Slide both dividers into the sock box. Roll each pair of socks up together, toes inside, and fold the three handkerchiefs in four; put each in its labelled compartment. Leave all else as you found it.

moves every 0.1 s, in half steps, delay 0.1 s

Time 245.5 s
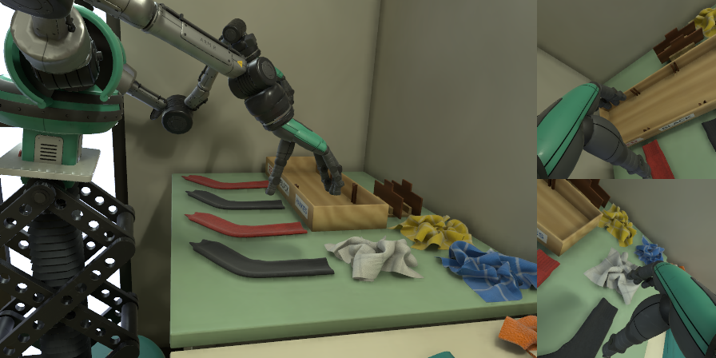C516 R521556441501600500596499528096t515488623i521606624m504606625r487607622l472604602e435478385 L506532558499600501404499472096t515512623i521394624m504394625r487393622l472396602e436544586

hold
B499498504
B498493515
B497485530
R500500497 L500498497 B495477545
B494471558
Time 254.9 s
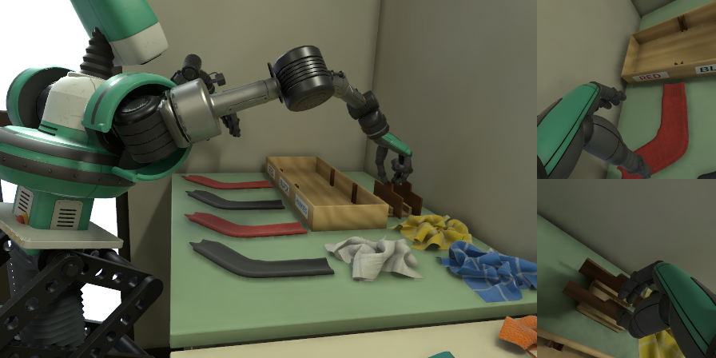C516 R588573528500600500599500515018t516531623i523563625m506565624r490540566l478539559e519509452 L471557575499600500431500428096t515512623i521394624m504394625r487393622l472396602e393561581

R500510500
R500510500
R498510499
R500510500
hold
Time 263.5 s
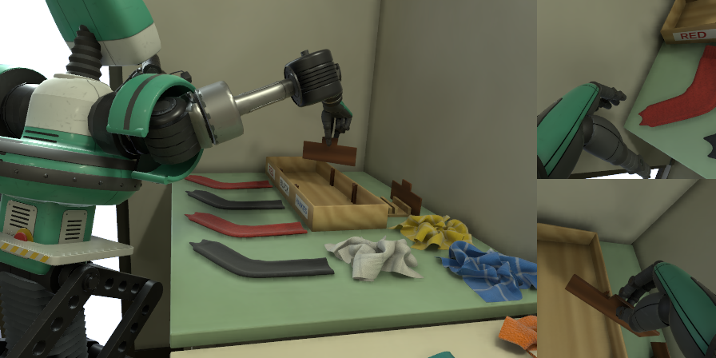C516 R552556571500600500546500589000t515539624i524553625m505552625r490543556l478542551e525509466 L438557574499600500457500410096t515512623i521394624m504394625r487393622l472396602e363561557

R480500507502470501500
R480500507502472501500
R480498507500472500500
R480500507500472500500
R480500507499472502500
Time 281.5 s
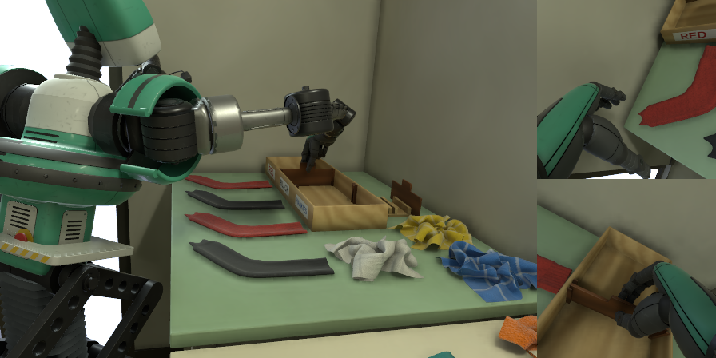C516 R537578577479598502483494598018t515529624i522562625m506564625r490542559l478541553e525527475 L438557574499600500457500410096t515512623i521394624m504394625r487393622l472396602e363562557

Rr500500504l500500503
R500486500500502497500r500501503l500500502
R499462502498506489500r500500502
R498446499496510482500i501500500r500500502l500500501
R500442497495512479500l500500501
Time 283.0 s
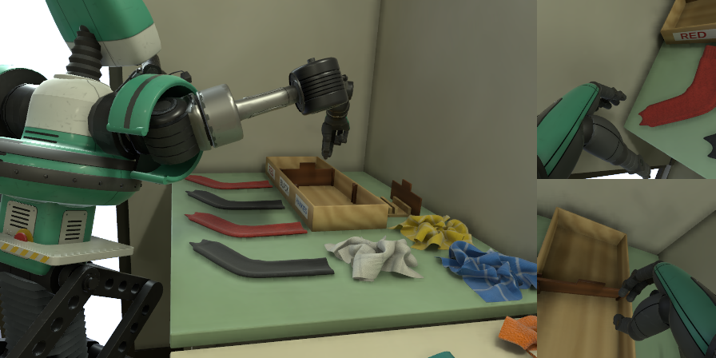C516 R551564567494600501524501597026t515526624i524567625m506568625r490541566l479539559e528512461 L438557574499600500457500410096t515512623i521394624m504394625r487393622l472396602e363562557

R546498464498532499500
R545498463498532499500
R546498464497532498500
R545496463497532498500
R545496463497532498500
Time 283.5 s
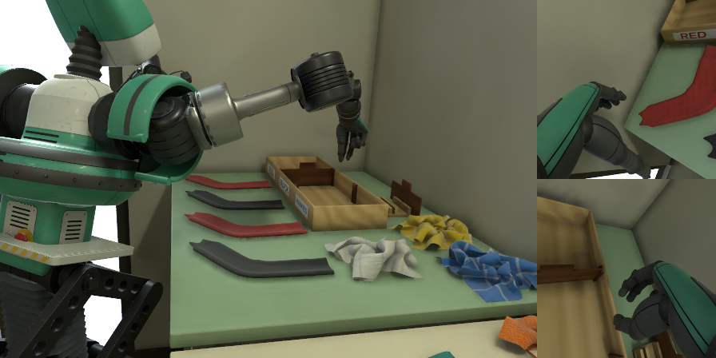C516 R562564558496600502549501587026t515526624i524567625m506568625r490541566l479539559e529510455 L438557574499600500456500410096t515512623i521394624m504394625r487393622l472396602e363562557

R545498463500534497500
R546498464500532497500
R545498463498532499500
R543498465497532498500
R542496467497532498500
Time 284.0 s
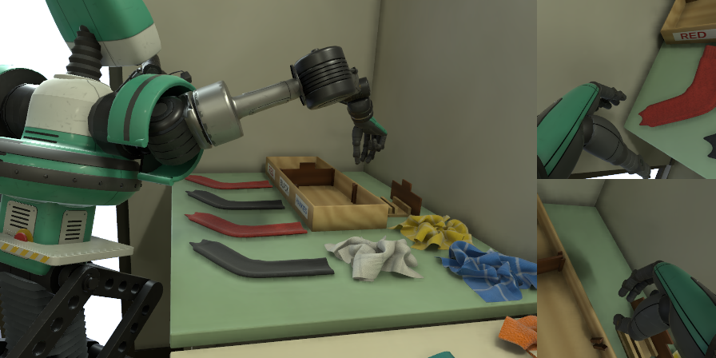C516 R574564549497600502572501570026t515526624i524567625m506568625r490541566l479539559e529508451 L438557574499600500457500410096t515512623i521394624m504394625r487393622l472396602e363562557

R542496467498530496500
R541498468500528497500
R541498468498528499500
R540498470498528499500
R537498470498528499500
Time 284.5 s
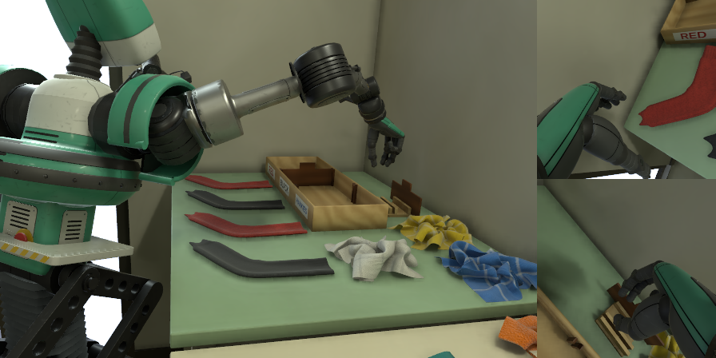C516 R585563540499600501587500549026t515526624i524567625m506568625r490541566l479539559e528507450 L438557574499600500457500410096t515512623i521394624m504394625r487393622l472396602e363562557

R537500470498528499500
R537504470500526497500
R539512471500524497500
R537522473498524499500
R538530476498524499500
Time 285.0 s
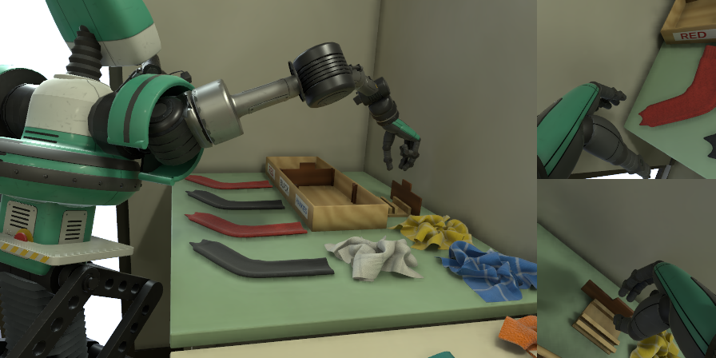C516 R594564533500600501596500528026t515526624i524567625m506568625r490541566l479539559e528507452 L438557574499600500457500410096t515512623i521394624m504394625r487393622l472396602e363562557

R530528480498518499500
R516516489500510500500
hold
hold
hold
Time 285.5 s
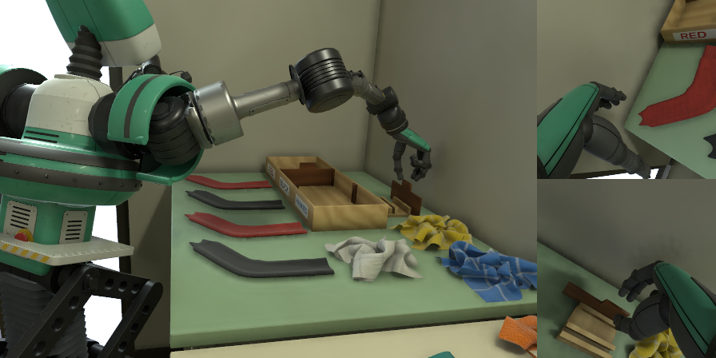C516 R600569529500600500599500515026t515526624i524567625m506568625r490541566l479539559e528509455 L439557574499600500457500410096t515512623i521394624m504394625r487393622l472396602e363562557

R500502500
R502508501
R503512502
R503512502
R502510501
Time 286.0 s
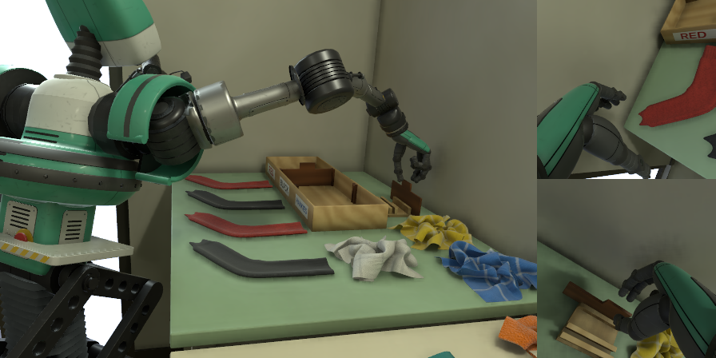C516 R601571530500600500599500515026t515526624i524567625m506568625r490541566l479539559e529510455 L438557574499600500457500410096t515512623i521394624m504394625r487393622l472396602e363562557

R500512500498500499500
R500512500
R500512500
R500510500
R498510499
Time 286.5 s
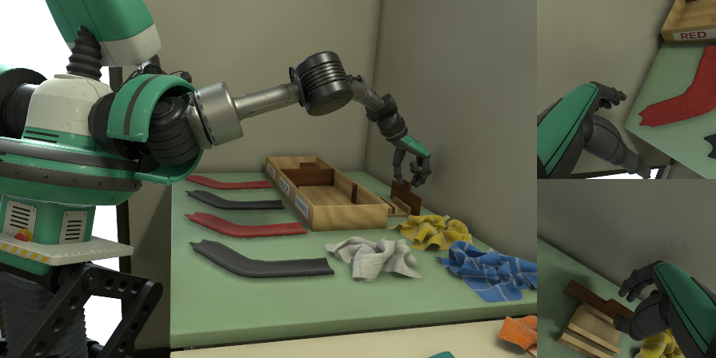C516 R601574530501600500599500515026t515526624i524567625m506568625r490541566l479539559e529511456 L438557574499600500457500410096t515512623i521394624m504394625r487393622l472396602e363562557

R498512499
R498512499
hold
R500502500
hold
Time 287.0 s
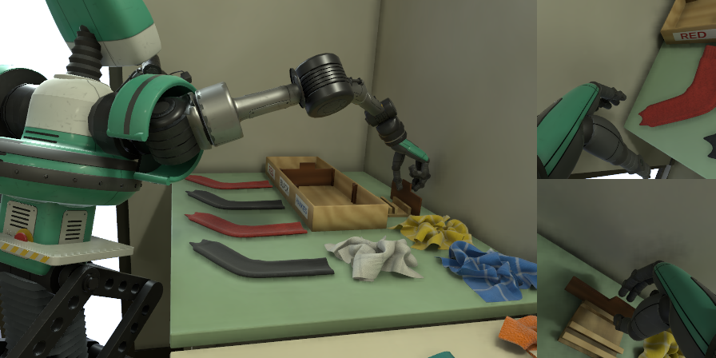C516 R601577530501600500599500515026t515526624i524567625m506568625r490541566l479539559e529512456 L438557574499600500457500410096t515512623i521394624m504394625r487393622l472396602e363562557

hold
Rt500501500i500499500m500498500
Rt500504500i500496500m500495500
hold
Rt500504500i500496500m500495500
Rt500503500i500496500m500495500
Rt500503500i500496500m500495500
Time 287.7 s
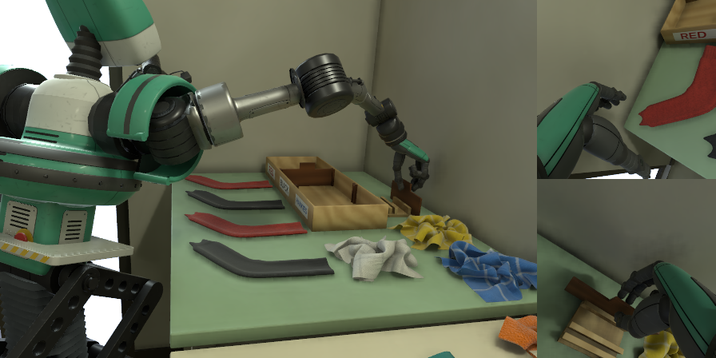C516 R601577530501600500599500515016t515531624i524563625m506562625r490541566l479539559e529512456 L438557574499600500457500410096t515512623i521394624m504394625r487393622l472396602e363562557

Rt500503500i500496500m500495500
Rt500504500i500496500m500495500
Rt500504500i500496500m500495500
Rt500504500i500496500m500495500
Rt500504500i500496500m500496500
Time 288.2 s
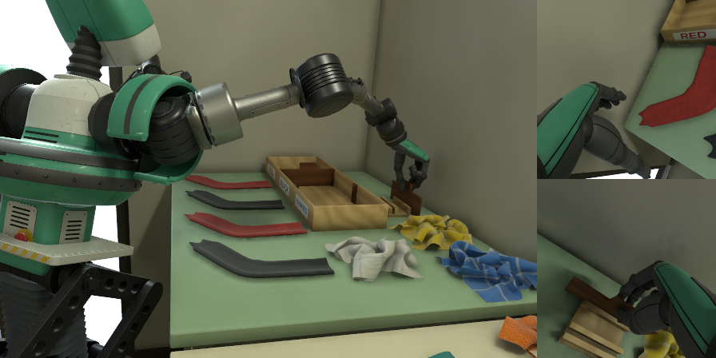C516 R601577530501600500599500515004t515536624i524556625m506554626r490541566l479539559e529512456 L438557574499600500457500410096t515512623i521394624m504394625r487393622l472396602e363562557

Rt500499500i500496500m500500499
Rt500505498i499498499m500497498
Rt502520493i498493497m499490495r500500498l500500498
Rt504533485i496487494m499484492r500500497
Rt505536481i496484492m498482490l501500497
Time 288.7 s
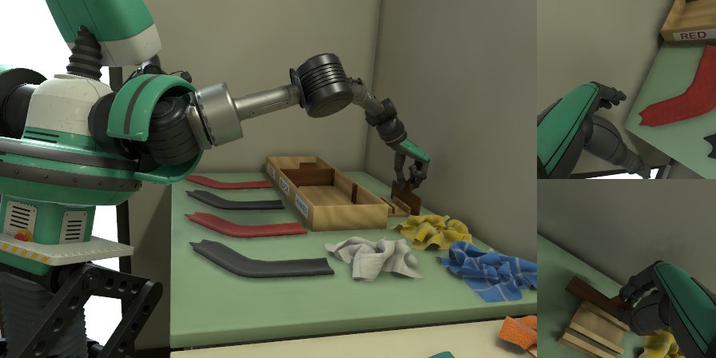C516 R601577530501600500599500515000t515538624i524553625m506552625r490540565l479539558e529512456 L438557574499600500457500410096t515512623i521394624m504394625r487393622l472396602e363562557

Ri496483492m499481489r500500497
Rt505534482m500482489r500500497l501501498
Rl501501498
Ri493485492r500500497l500500498
Rt504535481i492486493l500500498
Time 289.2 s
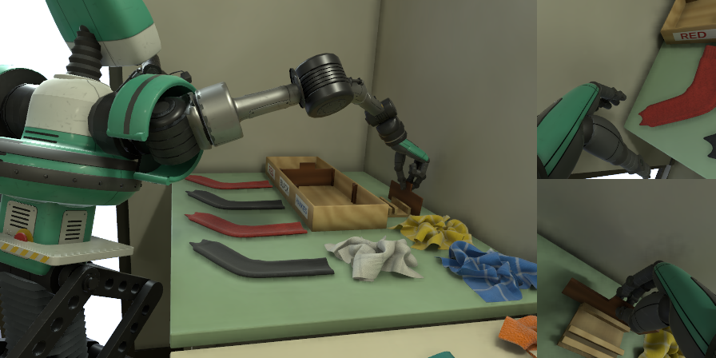C516 R601577530501600500599500515000t516538624i528551624m506552625r490540561l479540555e529512456 L438557574499600500457500410096t515512623i521394624m504394625r487393622l472396602e363562557

hold
Rr500501497l500501498
hold
R501490498
R501474498
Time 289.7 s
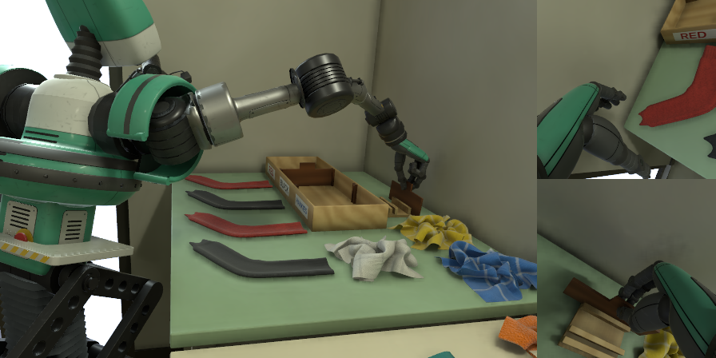C516 R601577530501600500599500515000t515539624i524552625m506552626r490541557l479541552e529512456 L438557574499600500457500410096t515512623i521394624m504394625r487393622l472396602e363562557

R500458500i495484492r499501499l500501499
R497452500
R494452501
R493454500
R490454500
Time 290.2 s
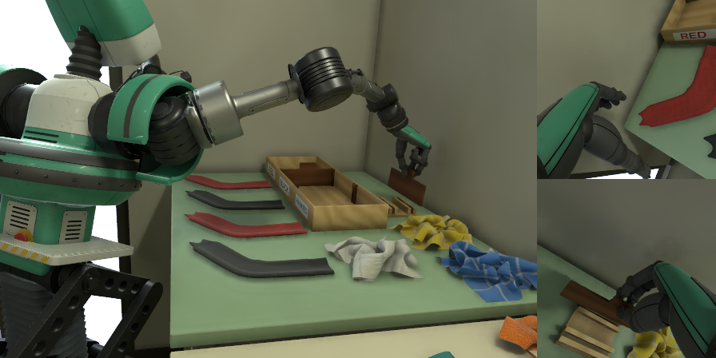C516 R600567530501600500599499515000t515538624i528551624m506552626r490542556l478542551e528509455 L438557574499600500457500410096t515512623i521394624m504394625r487393622l472396602e363562557

R484458501500498500500
R482466501500494500500
R477478501500486500500
R474488501500478500500t506535481i492485492r500501500
R472496501500476500500
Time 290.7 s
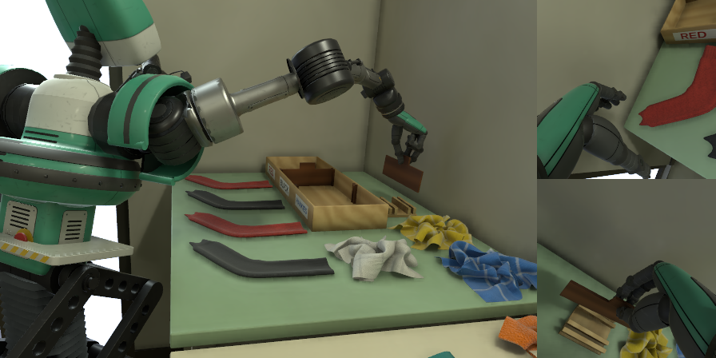C516 R596559530501600500598499521000t515538624i527551624m506552626r490542556l478542551e527505452 L438557574499600500457500410096t515512623i521394624m504394625r487393622l472396602e363562557

R472498501500474500500
R470500503499474502500
R469498502499472502500
R468498503502472501500
R469498502502472501500
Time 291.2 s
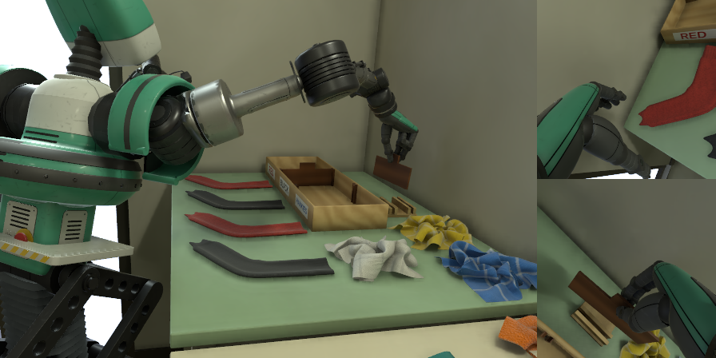C516 R589558531501600499590499543000t516539624i521554625m506551625r490543556l478542551e528506444 L438557574499600500457500410096t515512623i521394624m504394625r487393622l472396602e363562557

R469500502500472500500
R466500502500472500500
R466498502500472500500t504533482
R466498502499470502500
R467498501499470502500
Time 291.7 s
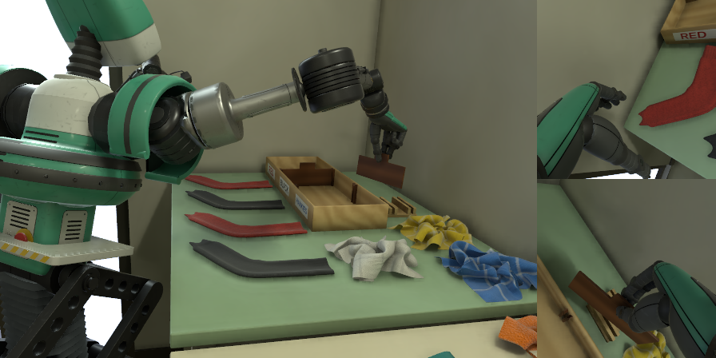C516 R581558531502600499577499563000t516539624i521554625m506551625r490543556l478542551e529509437 L438557574499600500456500410096t515512623i521394624m504394625r487393622l472396602e363562557

R466500502502470501500
R466500502502472501500
R466500502500472500500
R466498502500470500500
R469498502500470500500t503533482
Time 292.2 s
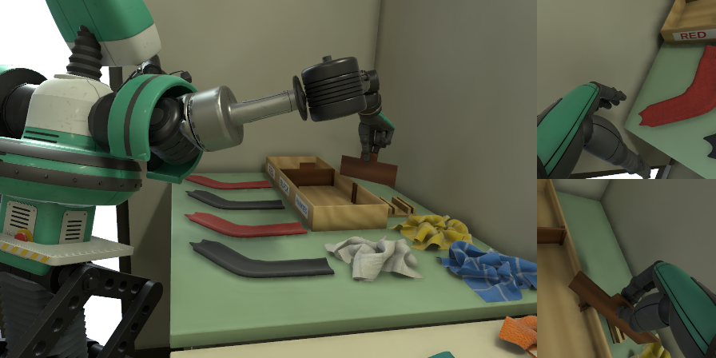C516 R572559532502600500559499581000t516539624i521554625m506551625r490543556l478542551e530512432 L438557574499600500457500410096t515512623i521394624m504394625r487393622l472396602e363562557

R469498502499472502500
R469498502499472502500
R466500502500472500500
R466500502500472500500
R469498502500472500500
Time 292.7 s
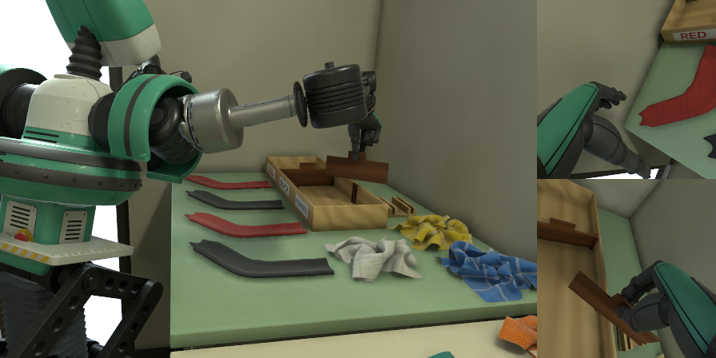C516 R564559533502600500537499593000t515539624i521554625m506551625r490543556l478542551e530514429 L438557574499600500457500410096t515512623i521394624m504394625r487393622l472396602e363562557

R472498501499474502500t502533483
R472500501500474500500
R470500503500474500500
R470498503502474501500
R472498501500476503500
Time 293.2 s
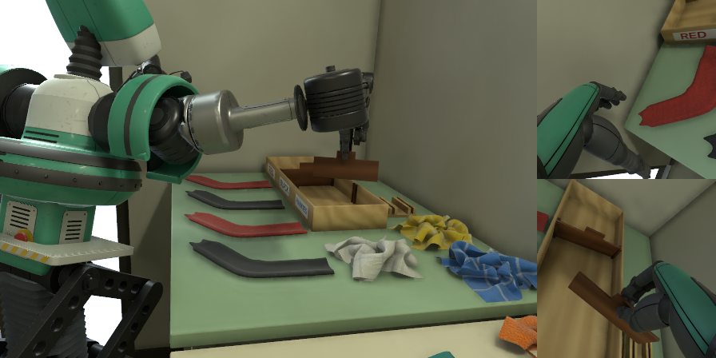C516 R557559533503600500515500599000t515539624i521554625m506551625r490543556l478542551e531516429 L438557574499600500457500410096t515512623i521394624m504394625r487393622l472396602e363562557

R473498500499476502500
R473498500500476500500
R473498503500478500500
R474500501500478500500t501533483
R474502501500478500500
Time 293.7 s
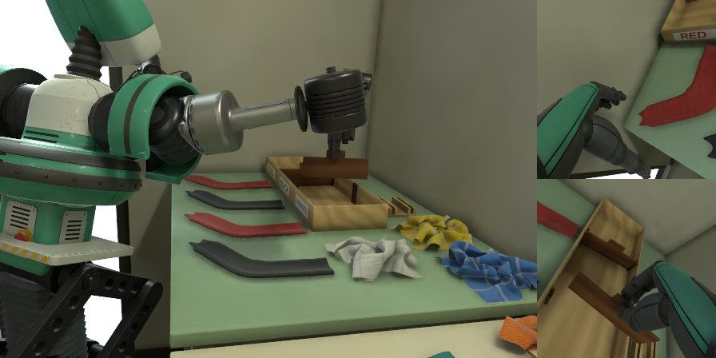C516 R550558534502600500494500600000t515539624i521554625m506551625r490543556l478542551e531516429 L438557574499600500457500410096t515512623i521394624m504394625r487393622l472396602e363562557

R477506501500480500500
R482512501500484500500
R487514500500490500500
hold
hold
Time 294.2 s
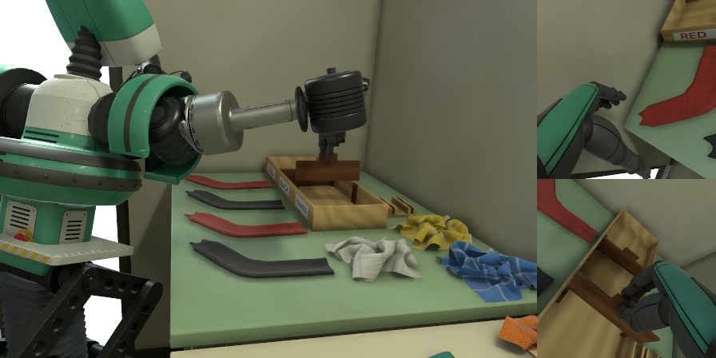C516 R546561534503600500481500598000t515539624i521554625m506551625r490543556l478542551e531517430 L438557574499600500457500410096t515512623i521394624m504394625r487393622l472396602e363562557

hold
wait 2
R500500500502496501500t500533483
R498500499504494501500
R500500497507492500500
R500500497507492500500
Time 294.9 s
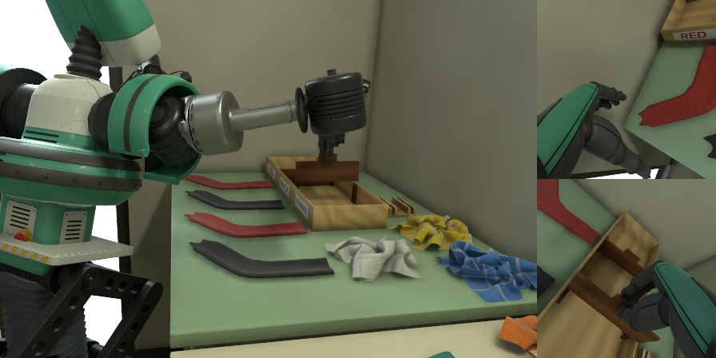C516 R545561534502600502478498598000t514539624i521554625m506551625r490543556l478542551e531517429 L438557574499600500457500410096t515512623i521394624m504394625r487393622l472396602e363562557

R501502496506490502500
R500502497506490502500
R501502498509490502500
R501500498509492502500
R500500497507492500500
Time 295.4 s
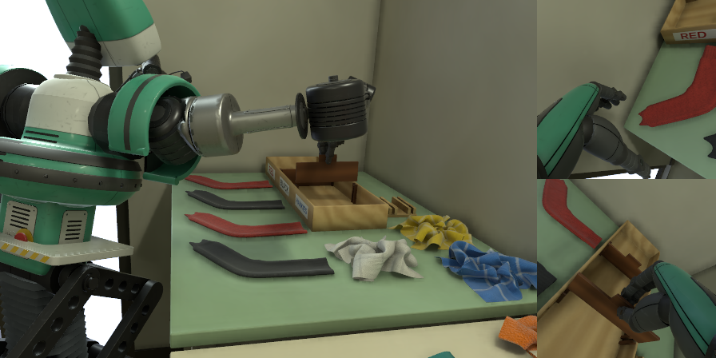C516 R546562534501600509470492595000t514539624i521554625m506551625r490543556l478542551e531520428 L438557574499600500457500410096t515512623i521394624m504394625r487393622l472396602e363562557

R500500497504492501500
hold
hold
hold
Rt499533483
R500502500
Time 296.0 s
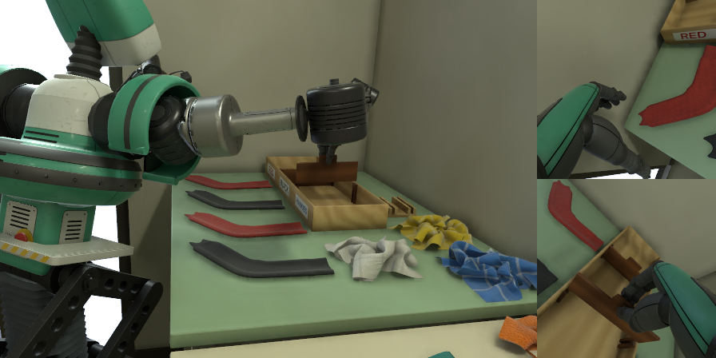C516 R546562534500599511466489593000t514539624i521554625m506551625r490543556l478542551e531521427 L438557574499600500457500410096t515512623i521394624m504394625r487393622l472396602e363562557

R500504500501498498500
R498508499
R498508499500498500500
R500508497
R500508500
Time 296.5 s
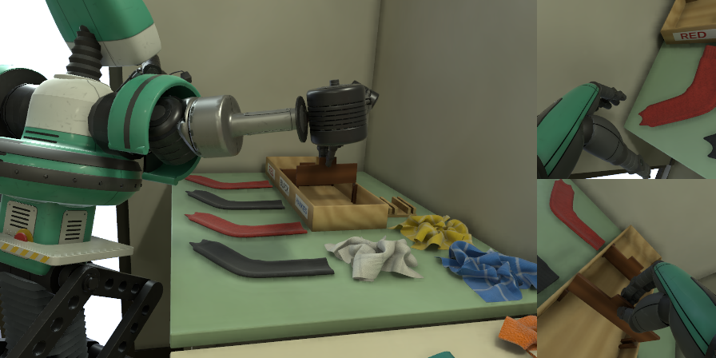C516 R546564534500599512465489593000t514539624i521553625m506551625r490543556l478542551e531521427 L438557574499600500457500410096t515512623i521394624m504394625r487393622l472396602e363562557

R500508500
R500508500
R501508498500500503500
R498508499
hold
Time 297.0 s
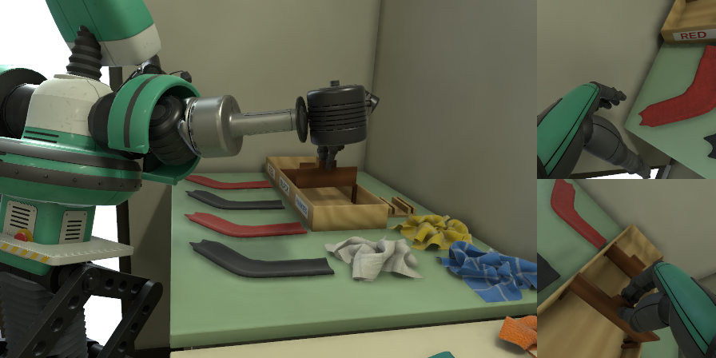C516 R546566533499599512465489593000t514539624i521554625m506551625r490543556l478542551e531522427 L438557574499600500457500410096t515512623i521394624m504394625r487393622l472396602e363562557

hold
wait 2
R500502500
R501506498
R501510498
R501510498499500502500
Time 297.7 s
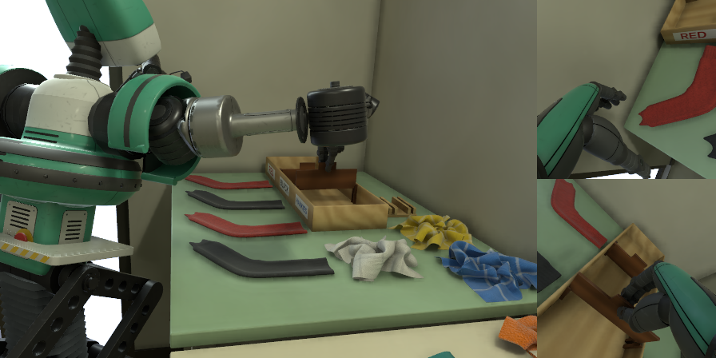C516 R546567533499599512465489593000t514539624i521554625m506551625r490543556l478542551e532522427 L438557574499600500457500410096t515512623i521394624m504394625r487393622l472396602e363562557

R500512500t498532483
R500512500
R500512500
R500510500
R498512499
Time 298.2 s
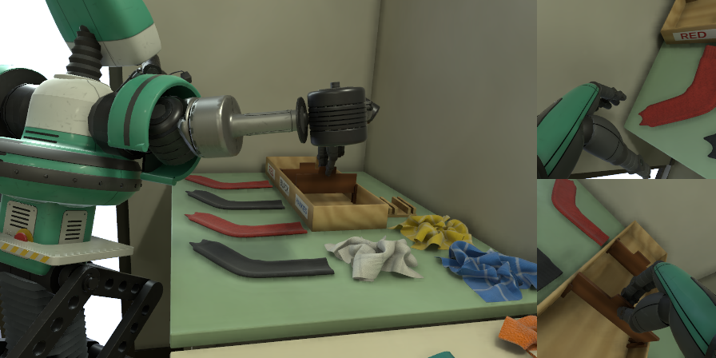C516 R546570534498599511465489593000t514539624i521554625m506551625r490543556l478542551e532522427 L438557574499600500457500410096t515512623i521394624m504394625r487393622l472396602e363562557

R498512499
R498512499
R500512500
R500512500
R501512498
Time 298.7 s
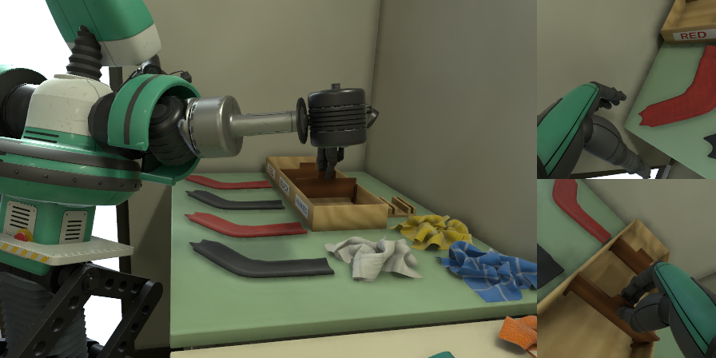C516 R546573534498599511465489593000t514539624i521554625m506551625r490543556l478542551e532523427 L438557574499600500457500410096t515512623i521394624m504394625r487393622l472396602e363562557

R500510497
R498510499
R498510499
R500512500
R500510500
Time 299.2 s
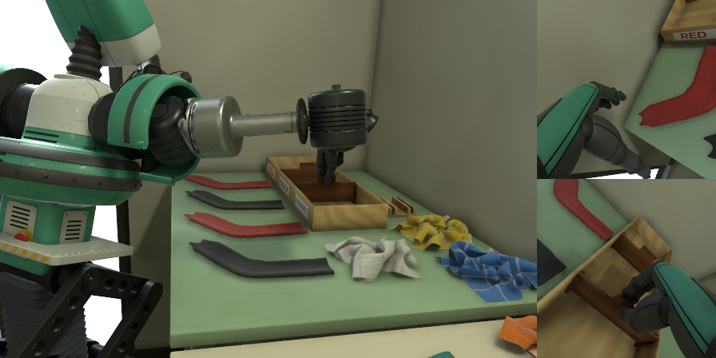C516 R546576534498599511465489593000t514539624i521554625m506551625r490543556l478542551e532523428 L438557574499600500457500410096t515512623i521394624m504394625r487393622l472396602e363562557

R500510500
R500508497
R500506497
hold
hold
R501504498t499527487i499483492m499484490
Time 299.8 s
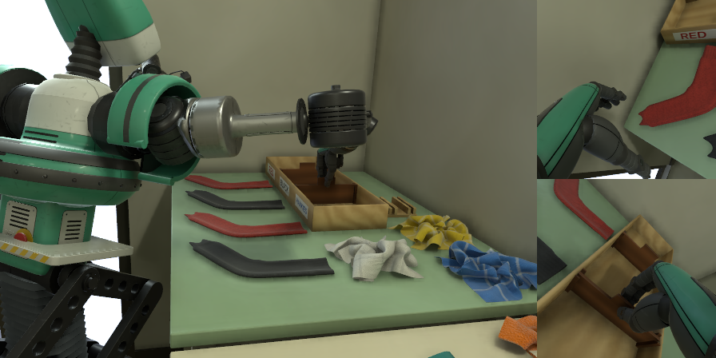C516 R546578534498599511465489593000t513539624i521554625m506551625r490543556l478542551e532524428 L438557574499600500456500410096t515512623i521394624m504394625r487393622l472396602e363562557

R501500498t498512496i500493498m500493497
Rt500499500i501500500m500501500
Rt500499500i500501500
Rt500499499i499502499m499502499
Rt499499500i499502500m500502500
Rt500496500i500504500m500505500
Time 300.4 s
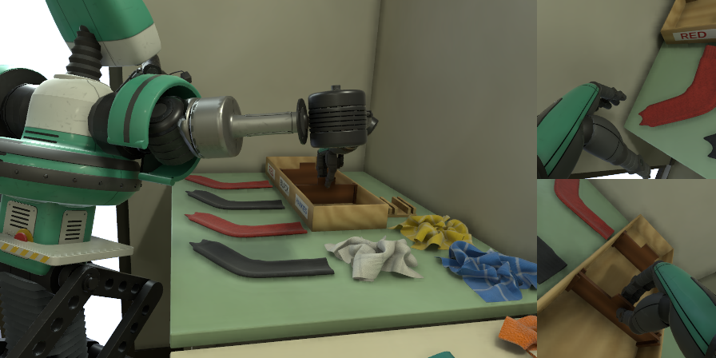C516 R546578533498599511465489593004t514536624i520556625m505554625r490543556l478542551e532524428 L438557574499600500457500410096t515512623i521394624m504394625r487393622l472396602e363562557

Rt500490500i501511500m500512500r500498504l500499501
Rt501490500i502511500m500513500r500499504l501498505
Ri503507500r500500505l500498504
Rm501504500r500499505l501498504
R498488499t501496501i501503501m501504500r500499505l501498503
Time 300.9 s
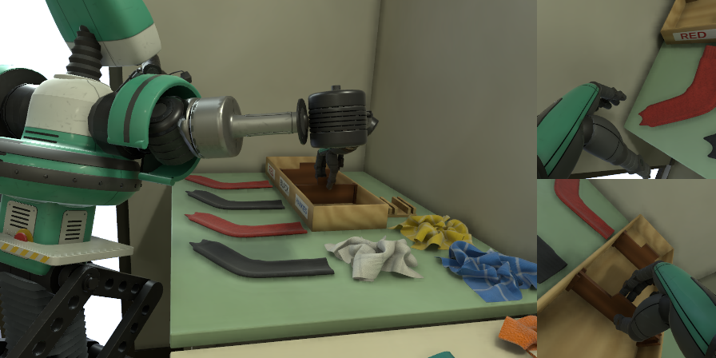C516 R546578533498599511465489593027t514526624i523568625m506568626r490542561l478540555e532524428 L438557574499600500456500410096t515512623i521394624m504394625r487393622l472396602e363562557

R500466500t501493501i500507501m500506500r500499503
R498448499i500506500m500505500r500500502l500500502
R498440496t500497500
R494442488499504502500t500498500i500502500m500502500
R494444478494514501500t500495500i500505500m500505500l500501501
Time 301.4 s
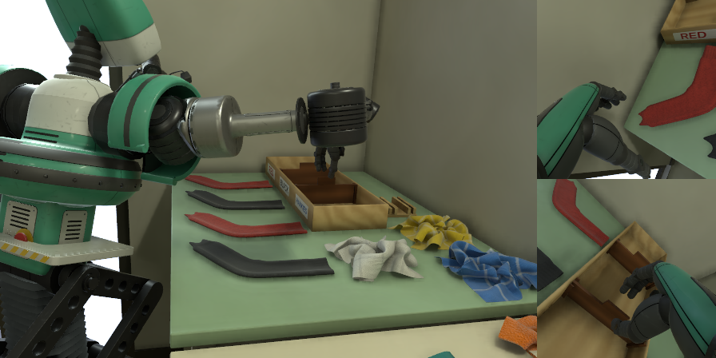C516 R546568533498599511465489593039t515520625i523574625m506574625r490540566l478538559e532522427 L438557574499600500456500410096t515512623i521394624m504394625r487393622l472396602e363562557

R491446468493522500500m500505500
R487448460491526498500
R487452458490526500500
R488454459490526500500
R490458460492524501500
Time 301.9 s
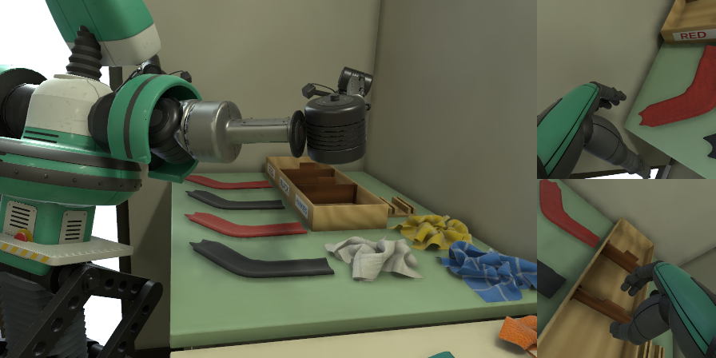C516 R543555524500600505484495599049t515515625i523579626m506579626r490540566l478539559e530526419 L438557574499600500456500410096t515512623i521394624m504394625r487393622l472396602e363562557

R489460462493522500500
R491470471493518500500
R495482486
hold
hold
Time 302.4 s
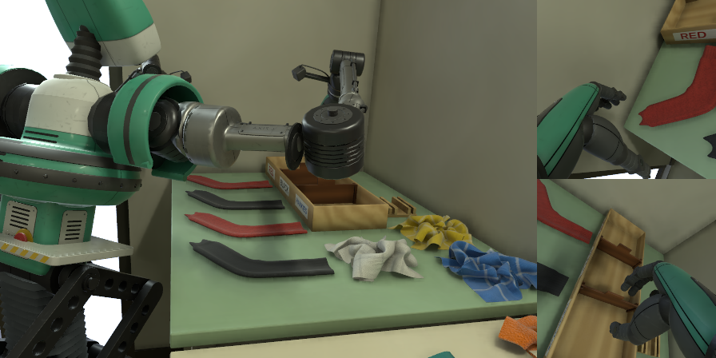C516 R541548517500600501499499600049t515515625i523579626m506579626r490540566l478539559e529530415 L438557574499600500457500410096t515512623i521394624m504394625r487393622l472396602e363562557

hold
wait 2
B499500498
B497498491
B494496480
B491493469
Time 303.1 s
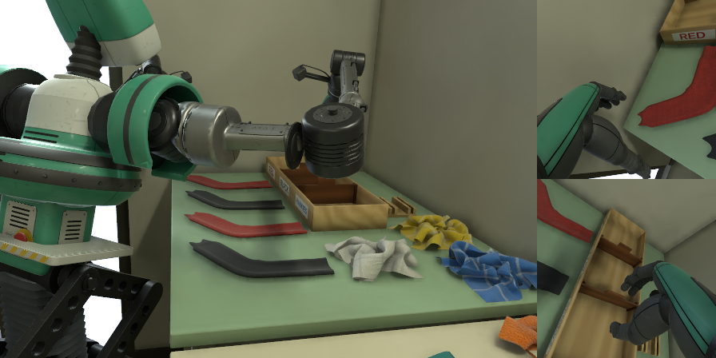C516 R542548516500600500500500600049t515515625i523579626m506579626r490540566l478539559e529530414 L439557574499600500456500410096t515512623i521394624m504394625r487393622l472396602e364562557

B488491458
B485489448
B483488439
B480487432
B478486425
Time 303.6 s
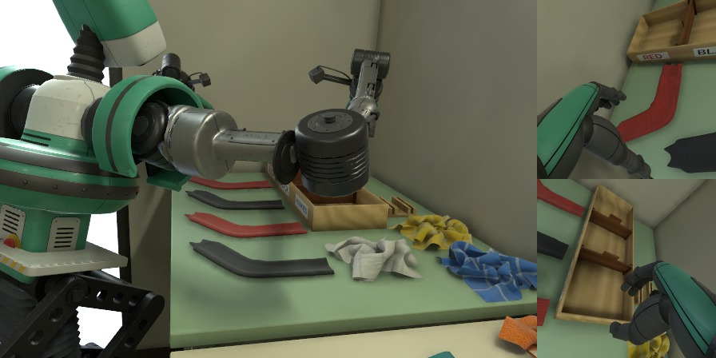C516 R552548485500600500515500599049t515515625i523579626m506579626r490540566l478539559e524530387 L460557559499600500443500418096t515512623i521394624m504394625r487393622l472396602e382562553

B476485419
B475484415
B474483413
B474483413
B475483414
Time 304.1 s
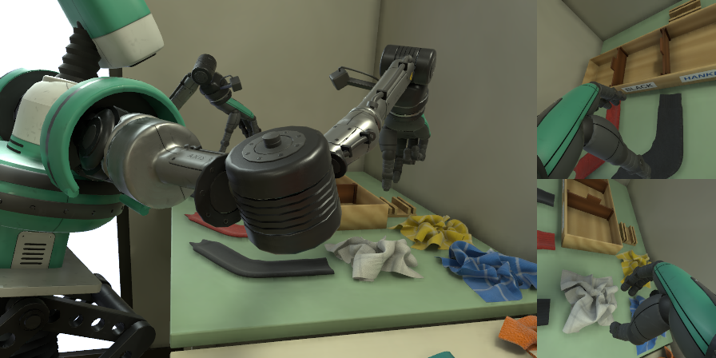C516 R558548428500600500542499591049t515515625i523579626m506579626r490540566l478539559e504530341 L490557524499600500422499437096t515512623i521394624m504394625r487393622l472396602e414562540

B475484416
B476485419
B478486425
B480486432
B482488440
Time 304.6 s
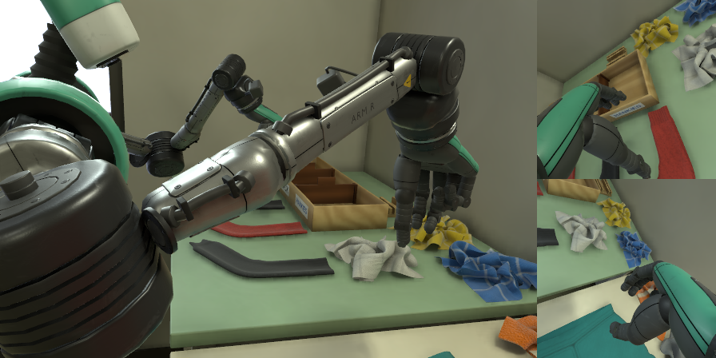C516 R548548369500600501566499576049t515515625i523579626m506579626r490540566l478539559e471530302 L509556481499600501408500462096t515512623i521394624m504394625r487393622l472396602e441562518

B485490448
B488492458
B491493469
B494495480
hold
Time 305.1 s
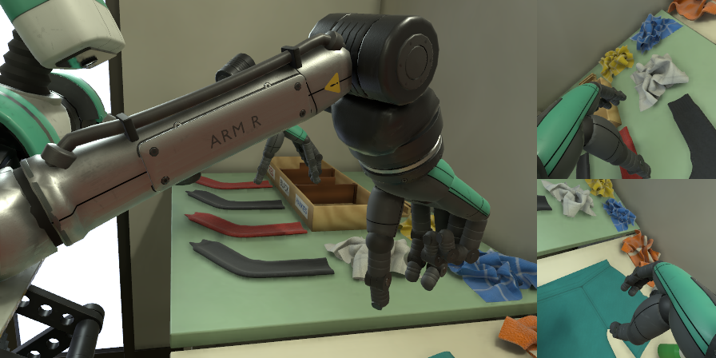C516 R534548337501600501577499563049t515515625i523579626m506579626r490540566l478539559e447530284 L514556453499600501402500478096t515512623i521394624m504394625r487393622l472396602e454562502

hold
hold
hold
hold
hold
